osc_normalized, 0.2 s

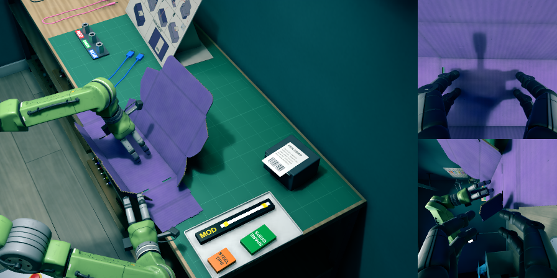R 462 -186 856, 22 97 -12, 1 -13 -99, 41, tips 18 -28 146, 18 29 147, -18 28 147, -18 -28 147. L 565 56 823, 31 1 -95, 5 -100 0, 101, tips 18 58 147, 18 -58 147, -18 -58 146, -18 59 146. Base. Camera 205 -1008 2033, 35 58 -73, 86 -51 0

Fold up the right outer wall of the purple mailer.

[-0.033, -0.125, -0.211, -0.065, -0.041, -0.170, 0.50, 0.000, 0.019, -0.003, 0.000, -0.023, -0.006, 0.000, -0.023, -0.006, 0.000, 0.026, -0.006, 0.000, 0.000, 0.000, 0.000, 0.000, 0.000, -0.60, 0.000, 0.000, 0.000, 0.000, 0.000, 0.000, 0.000, 0.000, 0.000, 0.000, 0.000, 0.000, 0.000, 0.000, 0.000]
